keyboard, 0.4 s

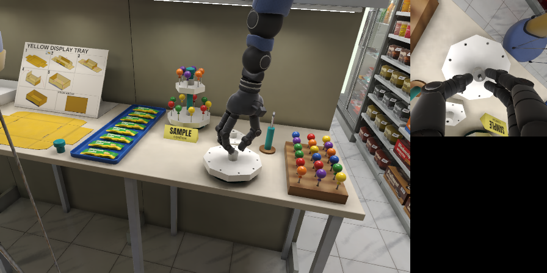R 115 405 725, -11 99 -4, -92 -12 -37, 23, tips 0 -23 175, 15 22 177, -15 23 178. Base. Camera 464, 2 46 89, 100 -5 0

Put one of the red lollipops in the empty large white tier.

> a21 r52 w3 i6 e3 z5 thumb 0 -1 1 index 0 2 0
